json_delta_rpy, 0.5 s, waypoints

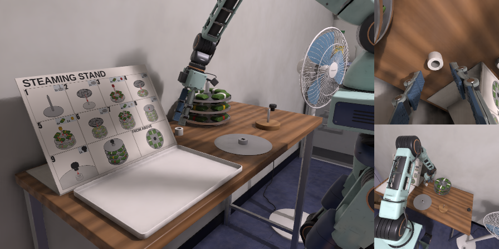R 609 69 66, 19 27 -94, -81 58 0, 52. Base. Camera 11 917 379, 53 -79 -31, -83 -56 1

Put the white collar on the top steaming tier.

{"arm": {"position": {"x": -0.5, "y": -0.5, "z": -36.9}, "rotation": {"roll": 0.4, "pitch": -0.1, "yaw": -0.2}}, "base": {"forward": -0.1, "left": 0.0, "turn_left": 0.0}}
